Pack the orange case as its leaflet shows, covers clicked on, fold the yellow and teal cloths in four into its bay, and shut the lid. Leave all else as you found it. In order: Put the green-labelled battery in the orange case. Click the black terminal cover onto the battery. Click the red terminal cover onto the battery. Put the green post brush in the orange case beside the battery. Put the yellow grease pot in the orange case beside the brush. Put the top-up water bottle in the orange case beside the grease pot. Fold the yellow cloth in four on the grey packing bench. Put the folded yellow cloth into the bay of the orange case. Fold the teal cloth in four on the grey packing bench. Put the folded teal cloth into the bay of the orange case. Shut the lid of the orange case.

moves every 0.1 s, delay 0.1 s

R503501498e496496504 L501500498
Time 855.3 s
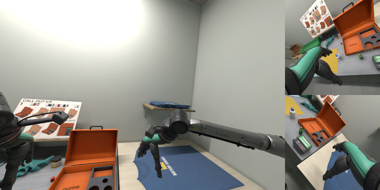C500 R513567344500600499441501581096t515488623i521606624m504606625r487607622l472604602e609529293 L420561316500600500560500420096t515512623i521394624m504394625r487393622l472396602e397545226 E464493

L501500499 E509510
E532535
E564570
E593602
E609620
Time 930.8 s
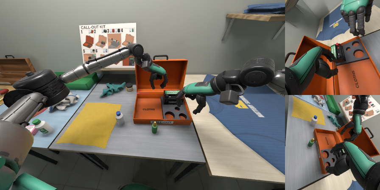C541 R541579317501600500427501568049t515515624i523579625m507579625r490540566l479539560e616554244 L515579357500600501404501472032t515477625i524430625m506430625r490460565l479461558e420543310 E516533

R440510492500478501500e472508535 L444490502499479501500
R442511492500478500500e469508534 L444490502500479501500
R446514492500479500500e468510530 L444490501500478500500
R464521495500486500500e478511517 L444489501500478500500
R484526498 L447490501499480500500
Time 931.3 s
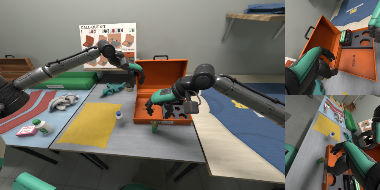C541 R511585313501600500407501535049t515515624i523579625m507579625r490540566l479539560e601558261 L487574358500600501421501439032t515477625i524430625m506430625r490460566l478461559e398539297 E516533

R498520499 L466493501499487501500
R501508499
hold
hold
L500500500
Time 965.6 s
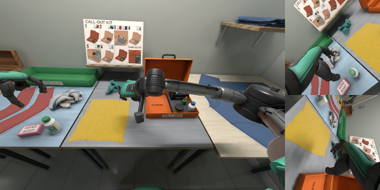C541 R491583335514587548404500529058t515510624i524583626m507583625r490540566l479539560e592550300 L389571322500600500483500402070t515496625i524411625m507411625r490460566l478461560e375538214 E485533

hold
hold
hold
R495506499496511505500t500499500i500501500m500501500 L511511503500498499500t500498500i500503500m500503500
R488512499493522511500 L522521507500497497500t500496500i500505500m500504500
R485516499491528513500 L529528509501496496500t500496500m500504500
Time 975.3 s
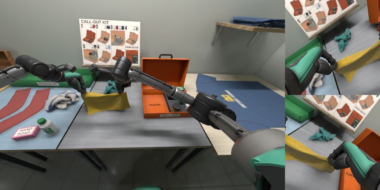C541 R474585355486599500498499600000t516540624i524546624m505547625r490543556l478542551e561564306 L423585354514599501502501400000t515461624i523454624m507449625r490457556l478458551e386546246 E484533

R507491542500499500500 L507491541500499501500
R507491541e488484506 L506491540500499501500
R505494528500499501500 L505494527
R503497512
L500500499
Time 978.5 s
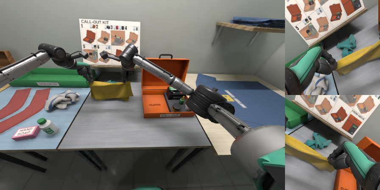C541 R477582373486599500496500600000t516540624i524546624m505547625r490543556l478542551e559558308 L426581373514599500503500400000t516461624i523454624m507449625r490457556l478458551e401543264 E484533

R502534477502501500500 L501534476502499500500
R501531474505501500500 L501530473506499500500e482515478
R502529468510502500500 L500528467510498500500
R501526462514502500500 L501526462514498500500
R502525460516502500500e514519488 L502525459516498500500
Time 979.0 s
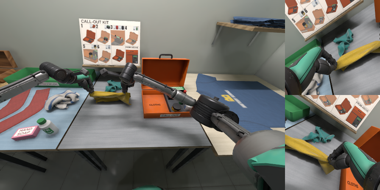C541 R477596363486599507498493600000t516540624i524546624m505547625r490543556l478542551e565567304 L427595362513599508505507400000t515461624i523454624m507449625r490457556l478458551e391550252 E484533

R502525460517502500500e510518488 L502525459516498500500
R502526460517502500500e506518487 L502525460516498500500
R501526461516502500500e502520486 L502525460516497501500
R501523462516502500500e498519487 L503523462517497501500
R501521464517502501500e496518488 L502521464517498500500
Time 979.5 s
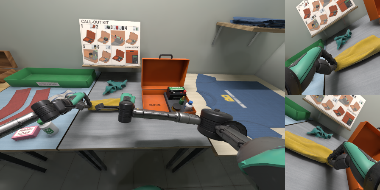C541 R478608344486593535501465594000t516540624i524546624m505547625r490543556l478542551e571577297 L427608343511593536508535407000t516461624i523454624m507449625r490457556l478458551e382559228 E484533

R501516467515502501500 L501517468515498500500
R501512470512502500500 L500513470512498501500
R501507473508501500500 L501508473508499501500
R501505476504501500500 L501505476505499500500
R501503485502500500500 L500502485
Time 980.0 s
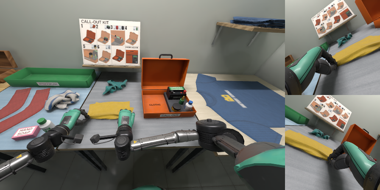C541 R478615329486582556505444583000t516540624i524546624m505547625r490543556l478542551e570585291 L428614328510582556510555417000t516461624i523454624m507449625r490457556l478458551e381565210 E484533

hold
R500501499
hold
L500501499
hold
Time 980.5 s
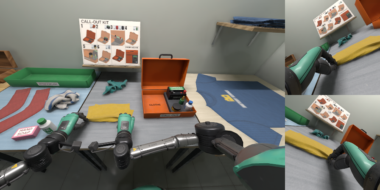C541 R478615326486581557505443582000t516540624i524546624m505546625r490543556l478542551e569586290 L428615325510581558511557418000t516461624i523454624m507449625r490457556l478458551e381564208 E484533

hold
hold
R500499499
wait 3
Rt501513495i498496498m501495497r500500501l500500501 Lt501486495i499504498m499507496r500500501l500500501
Rt500502498i500506501m501506500r500498503l500500503 L500501498t500497498i501494501m499497499r500500503l500500503
R500501498t499489500i501516502m501517500r500498506l501498506 Lt500510500i501484502m500486500r500502507l500501505
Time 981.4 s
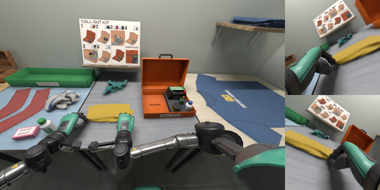C541 R478615326486581557505443582000t516540624i524546624m505547625r490543556l478542551e569586290 L428615325510581558511557418000t516461624i523454624m507449625r490457556l478458551e381564208 E484533

Rt498484501i500518501m500520501r500498509l501498507 Lt499515501i501478502m500483500r500502508l501502504
Rt498483502i500517500m500519501 L500500498i500483500m500485500l501501503
Rt499490501m500509500l500499503 Li499490499m500493500r500501503l500500502
Rt499490501m500503500 Lt500507500r500500502l500500502
Rt499490501 Lt500508500i500498500
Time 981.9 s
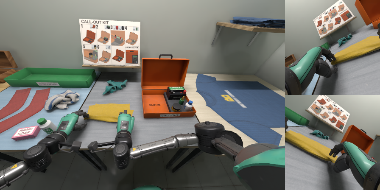C541 R478615326486581557505443582023t516530623i524568625m506570625r490540565l479540559e569586290 L428615325509581558511557418024t515471624i524432625m506431625r490459565l478460556e381564207 E484533

Rt499489501 Lr500500501
Rt499488502 Lt499509501l501500501
Rt499488502
R501502498t499487502 L500502498t499509502
R501502497t499487502 L499502496t499509502l500501501
R502502495t499486502 L499501494t499509502
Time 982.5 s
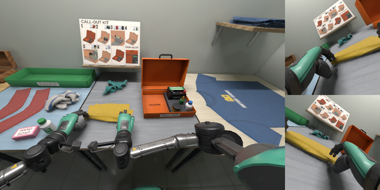C541 R478614326486581557505443582027t516528623i524569625m506570625r490540566l478539559e569586290 L428615325509581558511557419028t515473623i524431625m506431625r490460566l479460558e381564208 E484533

R504501493t498486502e501498502 L497501493t499510501
R506500492498500499500 L496500493498500500500t499510501
R509497494493500499500 L491496493493501500500t498509501
R514492495486499499500t497489501 L487490494486502500500e491474505
R518484496481497499500 L483483494481503500500t498505501
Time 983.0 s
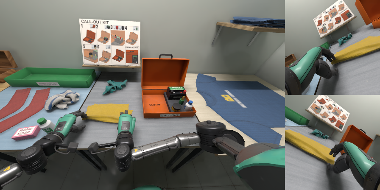C541 R480613323486583554505446584033t516521625i524569625m506570625r490540566l478539559e571585291 L427613322510583555511554416033t516479624i524431625m507431625r490460566l478461559e380560206 E484533

R519475497480497500500t499501500 L482475496480503500500t500496500
R518468498481497500500t501508499 L483469496481503499500t501493499
R516462500483498499500t501510499e512481510 L485463498483503499500t501493499
R514463501486498499500e507481511 L487464499485503499500
R508477500491499499500 L494477499
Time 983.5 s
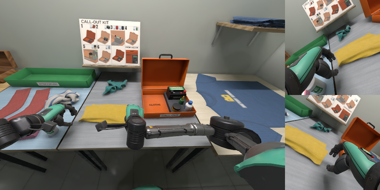C541 R489601321485596525500475597034t514520625i524569625m506569625r490540566l478539559e580578293 L417601320512596526507525404032t515478625i524431625m507431625r490460566l478461559e376546206 E484533

R503493499 L499492498
R500500499500500500500 L501500498499500500500
hold
hold
hold
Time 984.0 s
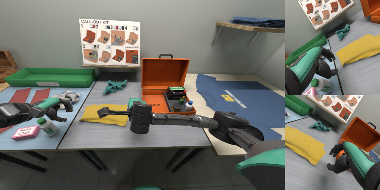C541 R491595321485597517499482598031t515524625i524569625m506569625r490540566l478539559e581575295 L416595319513598518506517402031t515476624i524431625m507431625r490460566l478461559e376544207 E484533

hold
hold
R501502499
hold
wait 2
R491506516498487499500t500498500i499503500m500503500 L502506514498500500500t500503500i500497500m500497500
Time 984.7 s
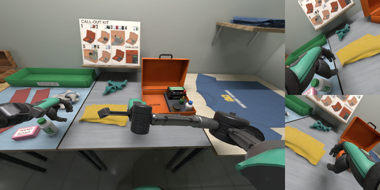C541 R491595321485597517499482598031t515524625i524569625m506569625r490540566l478539559e582575294 L416595319513598518506517402031t515476624i524431625m507431625r490460566l478461559e376544207 E484533

R481511534495475498500 L503512530496500500500
R477514546494469497500 L504516541494499499500t500502500
R477514547495468498500i500501500 L504516541494499499500
R476514546495467499500e489487513 L504515540494499500500
R476513544495468499500e480487515 L504515537495499500500
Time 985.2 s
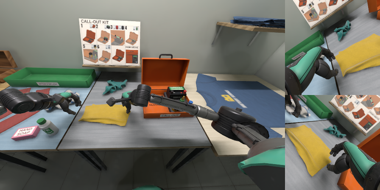C541 R481602338486599502456492590035t515522625i523572625m506572625r490540566l478539559e583571296 L417601335514599509507508401036t515479624i524428625m507428625r490460566l478461559e379551223 E484533

R480515538497473500500 L503517529496499500500
R484517529498479501500 L502518520498500500500
R491513516499488501500 L501513509499500501500
R496505506500495501500
L500500499
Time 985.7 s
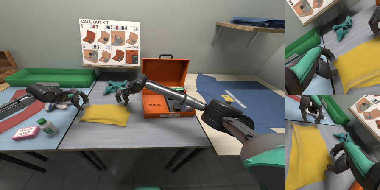C541 R474609353488599492427497569035t515522625i523572625m506572625r490540566l478539559e575568301 L418609347514599503507502400036t515479624i524428625m507428625r490460566l478461559e385557238 E484533

R500500498
R500500498
hold
hold
R500500498 L500499498
hold
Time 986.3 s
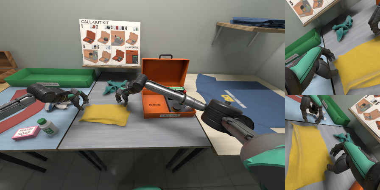C541 R473609353488599492427496568035t515522625i523572625m506572625r490540566l478539559e574568301 L418609347513599504507503400036t515479624i524428625m507428625r490460566l478461559e385557238 E484533

L500499499
hold
hold
hold
R501508498 L500509500
R501516497 L499517501
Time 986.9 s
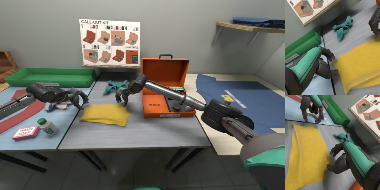C541 R473609353488599492427496568035t515522625i523572625m506572625r490540566l478539559e574568301 L418608347513599504507503400036t515479624i524428625m507428625r490460566l478461559e385557238 E484533

R501520497500500499500 L499521501e506506509
R500516498 L499517501
R500512499 L500513500
R501509499 L501510499
R501506499
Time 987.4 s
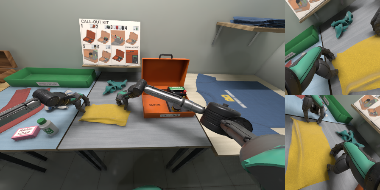C541 R473616353488599492427497568035t515522625i523572625m506572625r490540566l478539559e574570300 L417616348513599504507503400036t515479624i524428625m507428625r490460566l478461559e386558239 E484533

hold
Rt500499500
hold
Rt500499500
Rt500504500i500495500m500495500 Lt501495500i500504500m500505500
hold
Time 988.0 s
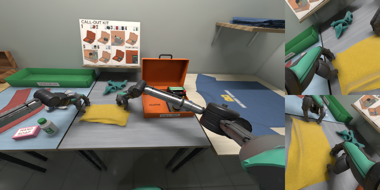C541 R473617353488599492427497568035t515522624i523572625m506572625r490540566l478539559e573571301 L417616349513599504507503400036t514478624i524428625m507428625r490460566l478461559e386559240 E484533

Ri500495500m500495500 Li500504500m500505500
Rt500504500i500495500m500495500 Lt500496500i500504500m500505500
Rt500504500i500495500m500495500 Lt500496500i500504500m500505500
Rt500504500i500495500m500495500 L500505499i500504500m500505500
Rt500504500i500495500m500495500 Lt500496500i500504500m500505500
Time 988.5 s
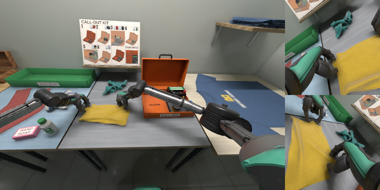C541 R473616353488599492427497568026t515525624i523565626m506567625r490540566l478539559e573571301 L417616349513599504507503400027t515475624i524433625m507434625r490460566l478461559e386559240 E484533

Rt500505500i500495500m500495500 Lt500496500i500504500m500505500
Ri500494500m500495500 Lt500495500i500504500m500505500
Rt499505500i500494500m500494500 Lt500495500i500504500m499505500
Rt499505500i500494500m500494500 Lt500495500i500504500m499505500
Rt499505500i500494500m500500499 Lt500495500i500505500m500506500
